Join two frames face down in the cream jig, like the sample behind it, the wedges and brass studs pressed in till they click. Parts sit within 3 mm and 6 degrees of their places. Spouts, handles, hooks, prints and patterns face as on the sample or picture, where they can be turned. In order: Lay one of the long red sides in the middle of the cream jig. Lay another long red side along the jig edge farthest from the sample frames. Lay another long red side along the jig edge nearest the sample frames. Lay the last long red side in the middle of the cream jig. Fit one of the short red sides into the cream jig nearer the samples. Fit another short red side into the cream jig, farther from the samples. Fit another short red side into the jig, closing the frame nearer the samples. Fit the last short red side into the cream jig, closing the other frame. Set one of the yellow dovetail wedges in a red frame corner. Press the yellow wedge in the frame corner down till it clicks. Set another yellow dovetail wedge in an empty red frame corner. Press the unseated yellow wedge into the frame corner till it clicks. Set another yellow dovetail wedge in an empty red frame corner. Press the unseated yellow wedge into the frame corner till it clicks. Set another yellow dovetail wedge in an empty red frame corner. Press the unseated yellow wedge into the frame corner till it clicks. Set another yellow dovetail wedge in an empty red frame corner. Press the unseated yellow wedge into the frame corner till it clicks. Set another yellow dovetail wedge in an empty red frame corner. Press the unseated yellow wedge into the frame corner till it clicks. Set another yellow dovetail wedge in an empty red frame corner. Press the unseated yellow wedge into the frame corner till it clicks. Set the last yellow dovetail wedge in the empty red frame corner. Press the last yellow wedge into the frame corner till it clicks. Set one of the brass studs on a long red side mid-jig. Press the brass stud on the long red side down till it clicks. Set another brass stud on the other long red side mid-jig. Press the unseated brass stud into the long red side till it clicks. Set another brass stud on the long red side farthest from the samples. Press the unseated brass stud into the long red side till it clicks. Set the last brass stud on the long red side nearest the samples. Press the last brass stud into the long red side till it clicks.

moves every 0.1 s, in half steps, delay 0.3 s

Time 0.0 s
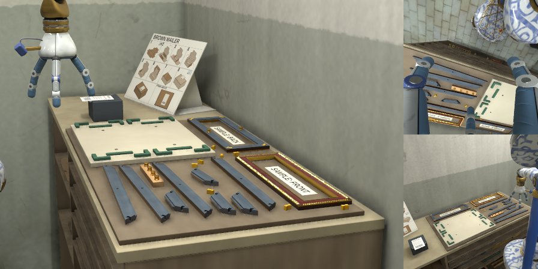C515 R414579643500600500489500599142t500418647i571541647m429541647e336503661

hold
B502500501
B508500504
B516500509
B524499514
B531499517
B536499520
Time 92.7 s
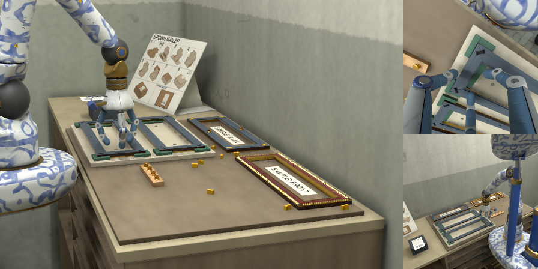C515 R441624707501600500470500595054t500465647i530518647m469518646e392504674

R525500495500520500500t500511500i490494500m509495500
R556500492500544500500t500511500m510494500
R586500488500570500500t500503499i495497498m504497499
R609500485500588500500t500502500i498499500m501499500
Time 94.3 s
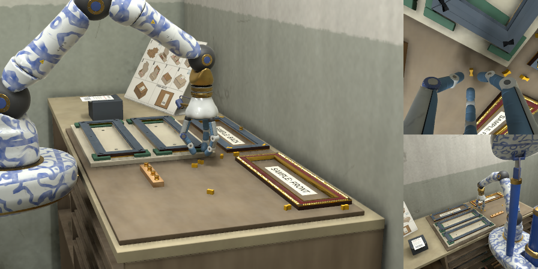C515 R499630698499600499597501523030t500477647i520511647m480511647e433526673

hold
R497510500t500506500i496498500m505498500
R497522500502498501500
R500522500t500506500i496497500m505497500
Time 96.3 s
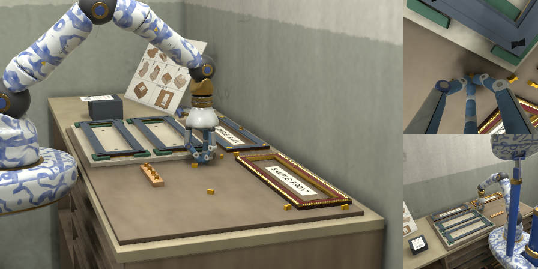C515 R499635698499600500597501524002t500493647i510506647m493504647e435528673

R482464524500498500500
R469476547500496500500
R450488575500494500500
R435496597500492500500
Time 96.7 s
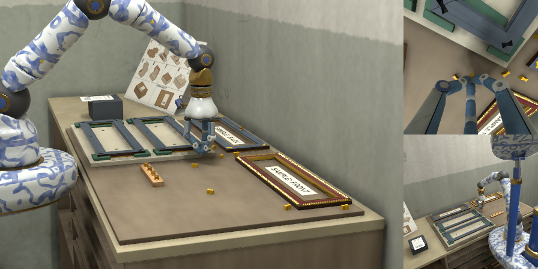C515 R497627700500600500597500525002t500493647i510506647m493504647e431524674

R427498606500490500500
R426500607500490500500e481490539
R424500609500490500500
R424500609502490501500
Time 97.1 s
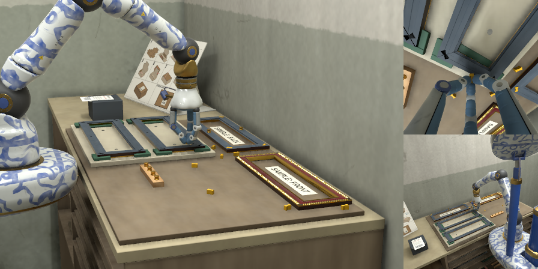C515 R484625720500600500595500530002t500493647i510506647m493504647e425520682

R424500609502490501500
R426500607500490500500
R426500607500490500500
R424500609502492501500
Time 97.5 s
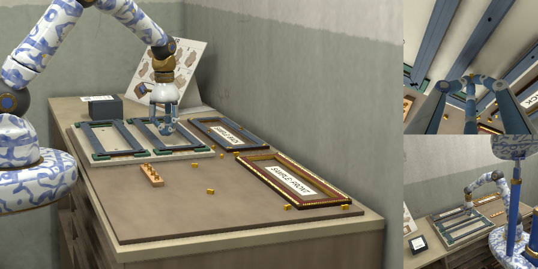C515 R468625744500600500593500537002t500493647i510506647m493504647e422519692

R424500609502490501500
R426498607502490501500
R426498607502490501500
R426500607500490500500e490534565
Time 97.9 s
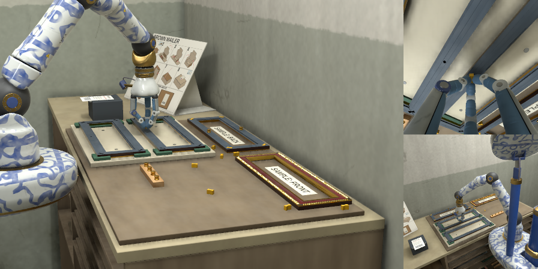C515 R451625767500600499590500544002t500493647i510506647m493504647e419522705

R428500604501492498500
R433500595503492500500
R451500571502494501500
R470502545500496500500
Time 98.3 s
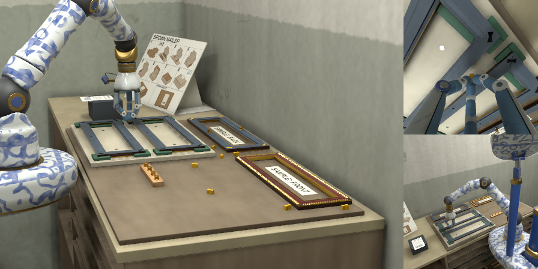C515 R435625791500600499586500550002t500493647i510506647m493504647e416529719

R486504520
R495504506
R501504498
R501502498i491493495
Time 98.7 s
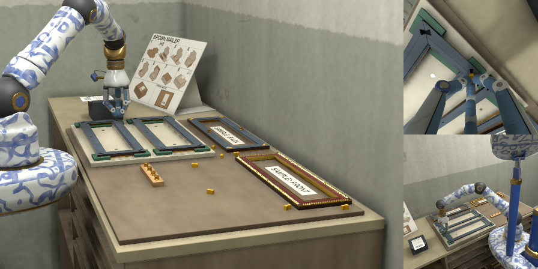C515 R428626802500600499585500553002t500493647i510506647m493504647e413535728

hold
hold
R498504499502506501500t500506497i493494495m506496496
R497508497503510503500t500505498i494495496m505497497
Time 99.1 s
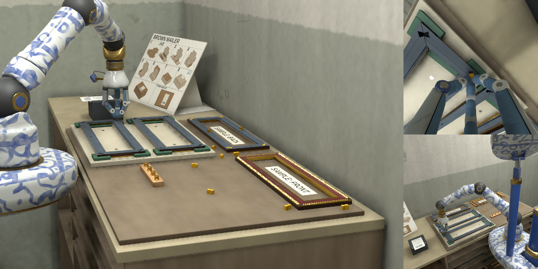C515 R428626802500600499585500553002t500493647i510506647m493504647e413535728

R497506497502508501500
R497504497
R500504500m505497497
R505502504
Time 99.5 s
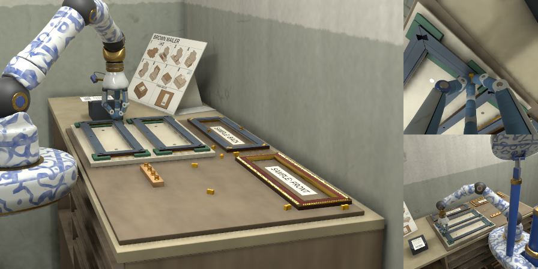C515 R427628802499600500587501549003t500492647i510506647m493504647e413534727

R503502500
R501502496
hold
R502502501
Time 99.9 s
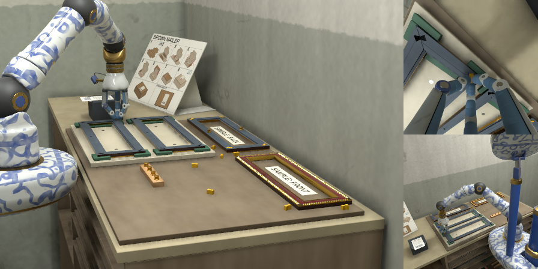C515 R427628802499600500587501549003t500492647i510506647m492504647e413535728

hold
hold
Rt500504498i495496497m504497498
R500500500t500502499i498499499m501499499
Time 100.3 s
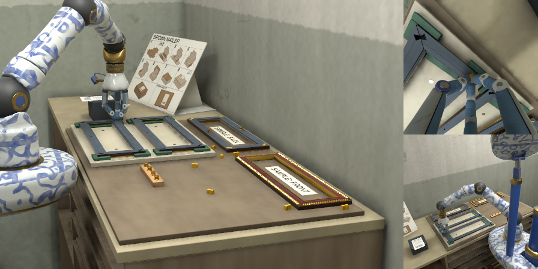C515 R427628802499600500587501549003t500492647i510506647m492504647e414535728

Rt500499500i501500500m499500500
Rt500499500i501501500m499501500
Rt500498500i502501500m498501500
Rt500497500i502501500m498501500
Rt500496500i503501500m497501500
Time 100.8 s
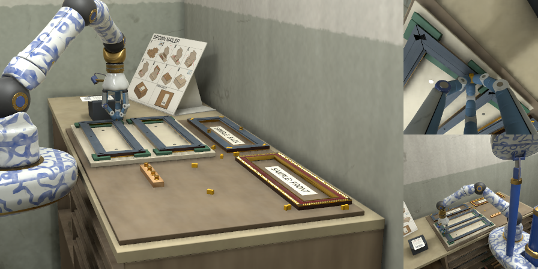C515 R427628802499600500587501549005t500491647i511507647m491505647e414535728

Rt500496500i502500500m498501500
Rt500497500i501500500
hold
hold
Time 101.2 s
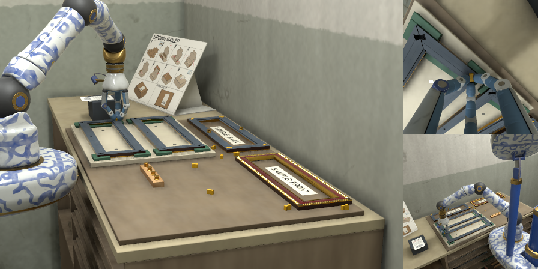C515 R428628802499600500587501549011t500488647i514508647m489506647e414535728

Rt500501500
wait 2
R495494506t500505500i495498500m505497500
R490490512t500505500
R492494509t500506500i495497500m505497500
R497502503t500505500i495497500m505497500
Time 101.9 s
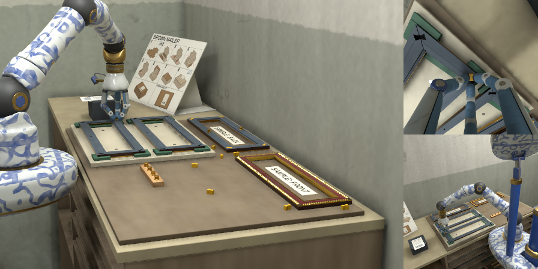C515 R427628802499600500587501549010t500488647i513507647m489506647e413535728

R500510500i495497500
R500518500i495497499
R500530500t500507497i493496496m508495496
R500538500t500510495i489494493m512493493
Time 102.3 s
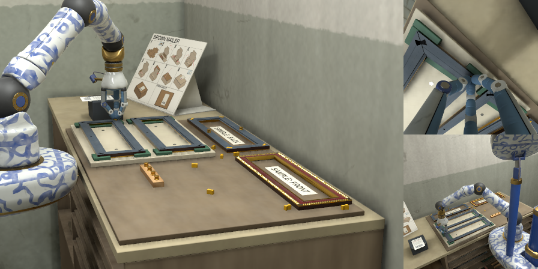C515 R426628803500600500587500549000t500493648i508505648m493504648e413535729

R500540500t500514493i485491490m516490490
Rt500513493m516490490
hold
hold
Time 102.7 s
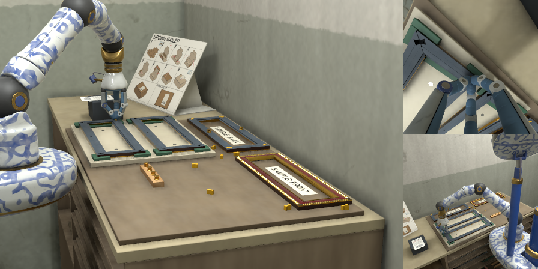C515 R426628803500600501587500549000t500495647i506504647m495504647e413536729

R500514503t500510495i488492491m513491492
R500494503t500501497i495497495m504496496
R502486501t500492500i504502499m494502500
R505482494500502500500t500490500i507504500m491504500
R521488481500510500500i507504501
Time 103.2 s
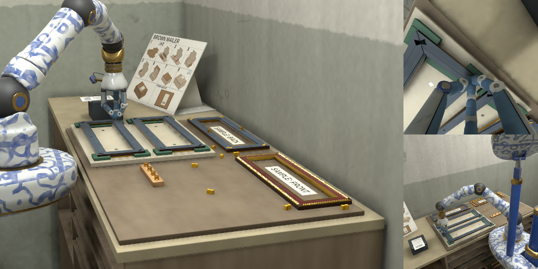C515 R426628803499600500587501549000t500494647i507504646m495504647e413536729

R541496467500520500500
R567498444500532500500
R586498429500540500500t500499500
R595500421500544500500e531482450
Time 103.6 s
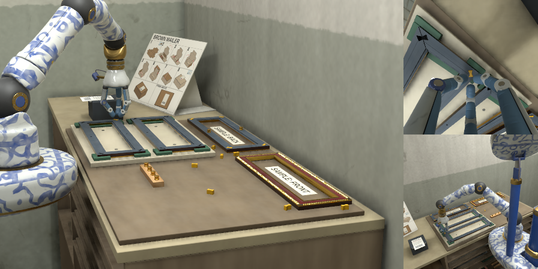C515 R431626800499600500591501542015t500484647i514508647m487508646e414533726

R596500419500544500500
R596498419500544500500
R594500419498544499500
R596500419497546500500
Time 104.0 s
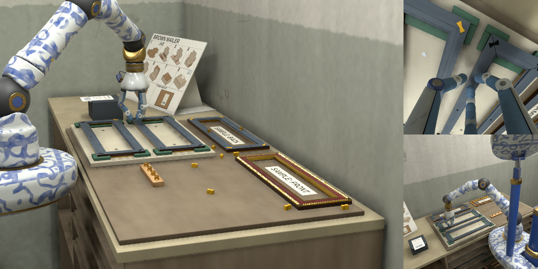C515 R451625783499600500599501511017t500483647i514508647m486508647e420529715

R596500419499546502500
R598500418500546500500
R596500419498544499500
R595500421498544499500
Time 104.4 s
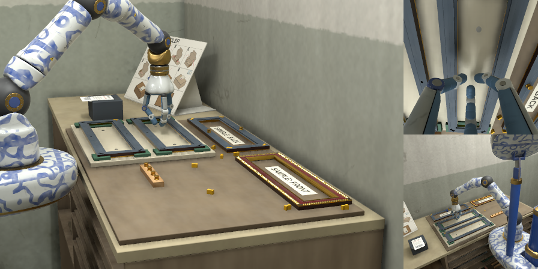C515 R471625765499600500597501477017t500483647i514508647m486508647e425529708

R596500419498544499500
R591500422498542499500
R583502429498540499500
R562514448501530498500e532530480
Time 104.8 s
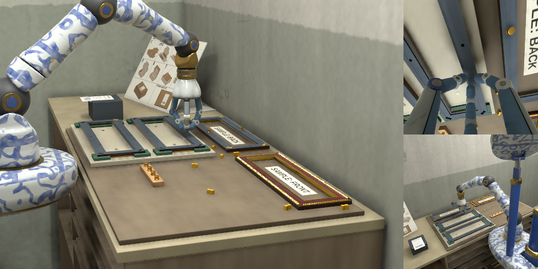C515 R492625748499600500584501446017t500483647i514508647m486508647e432532702

R541524467500518497500e524524486
R518524484498508499500
R505520497
R500512500
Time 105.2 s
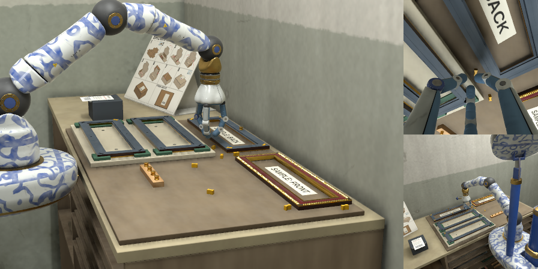C515 R506628735499600500569500428017t500483647i514508647m486508647e439539698

hold
R499500502
hold
R500500500t500497500i502501500m498501500
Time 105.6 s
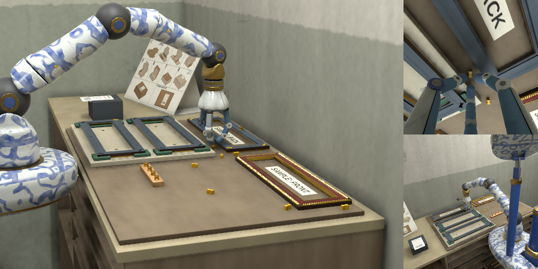C515 R507631735499600499569500427017t500483647i514508647m486508647e440540699

hold
hold
Rt500497500i502501500m498501500
Rt500497500
Rt500497500i502501500m498501500
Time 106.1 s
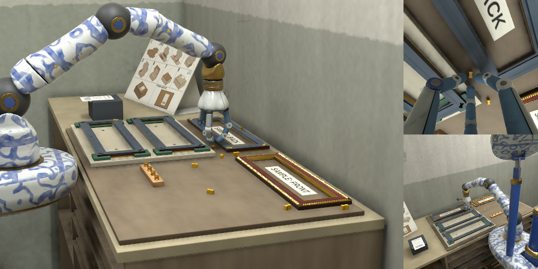C515 R507631735499600499569500427022t500480647i516509647m484509647e440540699

Ri502501500m498501500
Rm498501500
Ri502501500m498501500
Rm497502500
Ri502501500
Ri502501500
Ri502501500
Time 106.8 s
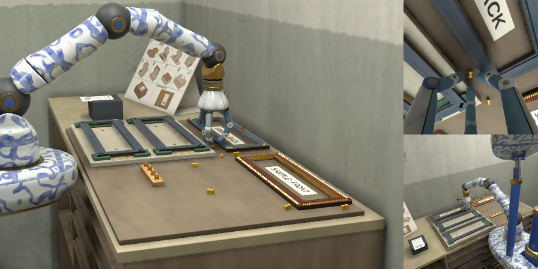C515 R507631735499600499569500427029t500477647i519511647m481511647e440540699

R500500500501500498500i505503500
R503502503502496491500i505503500
R506504508506490484500i505503500
R508506509507488480500i506503501
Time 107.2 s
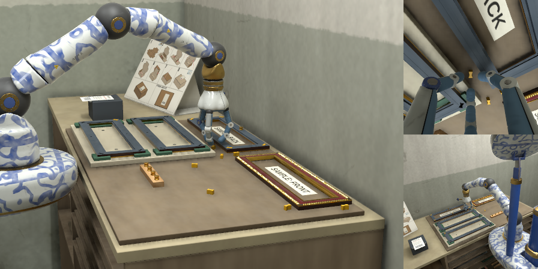C515 R507631735500600500569500427032t500477647i522513647m479512647e440540699

R508506506507488480500i506504501
R503504505i506504500
R502502501501498496500i505503500
Ri506503500
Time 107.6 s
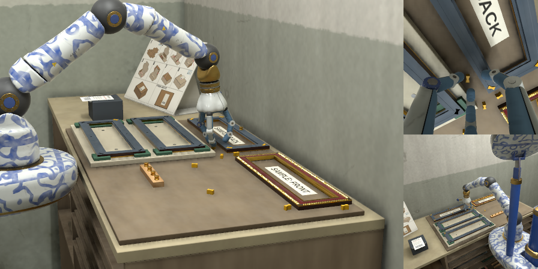C515 R509632737513599504574493433038t500477647i529517648m479512647e437535697

Ri506503500
R500498500i506503500
Ri506503499
Ri506503499
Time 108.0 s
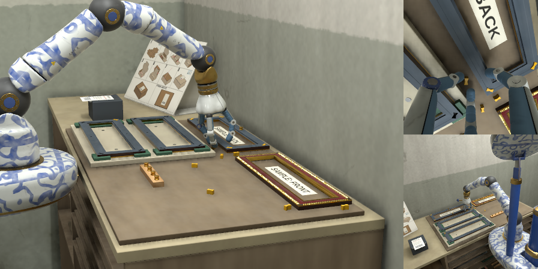C515 R509633737515599505574492434043t500477647i535520648m479512647e437535697

Ri505503499
hold
hold
hold
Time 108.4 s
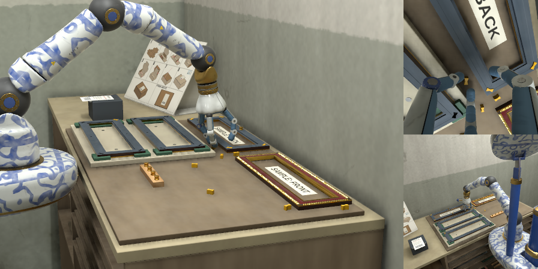C515 R509633737515599505574492434048t500477647i542524647m479512647e437535697

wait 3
R500506500499500504500
R500512500498502506500
R503514500499502504500
R502510501
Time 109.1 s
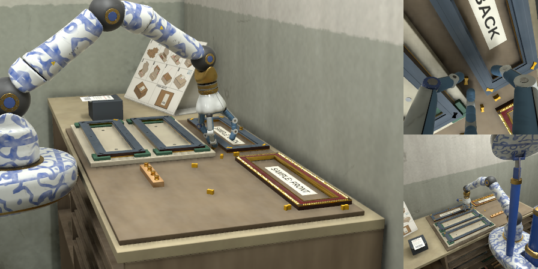C515 R509633737513599505574493434049t500477647i544525646m479512647e437536698

hold
R498502499
hold
hold
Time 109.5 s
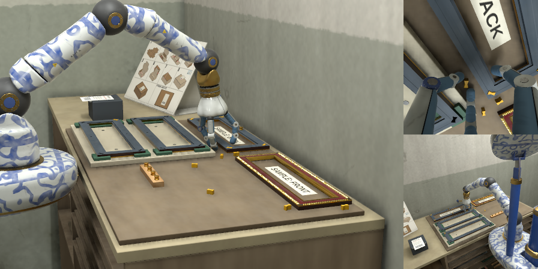C515 R510635737512599504574494433049t500477647i544525646m479512647e438537698

Rt500504500m504498501
hold
hold
Rm503498501
Rm503497500
